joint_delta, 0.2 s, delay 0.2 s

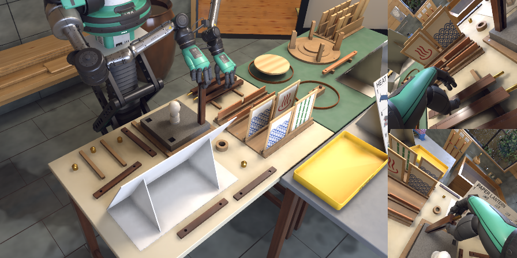R joints 70 14 -74 105 32 -100 81, 457 61 237, 1 1 -100, 100 -7 1, 16, tips 15 35 123, 23 66 125, 3 67 123, -10 40 67, -21 39 59. L joints 14 85 -52 131 17 -46 75, 352 286 68, -1 0 -100, -100 0 1, 27, tips 15 -26 124, 23 -68 126, 6 -68 125, -10 -40 66, -22 -39 59. Torso joints 323. Base. Camera 1241 -667 980, -55 49 -67, 66 75 1

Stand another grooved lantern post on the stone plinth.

R500500500500500500500485t501514495i500494498m500494498r500500500l500500500 L480457485454450518505501t500500500i500500500m499500500r500500501l500501500
